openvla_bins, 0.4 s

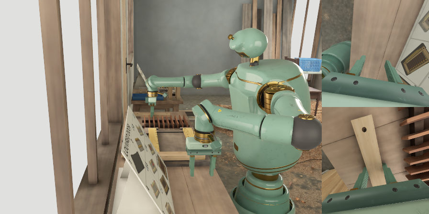R -55 46 1826, -2 96 27, 1 27 -96, 40. L 139 222 963, -2 96 27, -100 0 -7, 56. Base. Camera 553, 2 -96 -27

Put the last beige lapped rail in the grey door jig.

128 117 123 128 128 128 68 128 128 128 128 128 128 129 128 128 128
